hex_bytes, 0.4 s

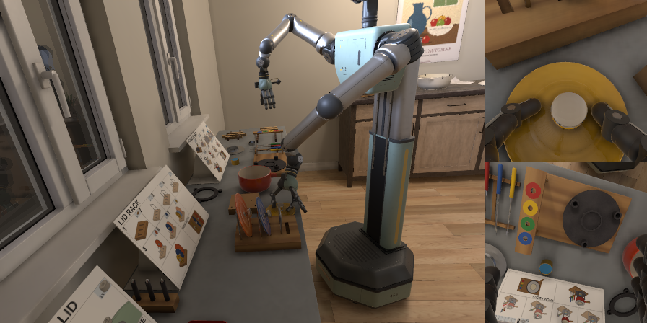R 105 310 1622, 0 100 0, 24 0 -97, 126, tips 0 -75 145, 23 74 147, 0 74 147, -23 74 147. L 102 662 1058, -39 69 -61, -85 0 53, 49, tips 0 34 145, 23 -103 129, 0 -32 147, -23 -103 129. Base. Camera 686, -4 37 93, 99 11 0

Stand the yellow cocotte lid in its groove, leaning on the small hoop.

800800800800800800000800800800800800800800800800800800800800803804800800800B338007CB800800800800800855807800800800800800800
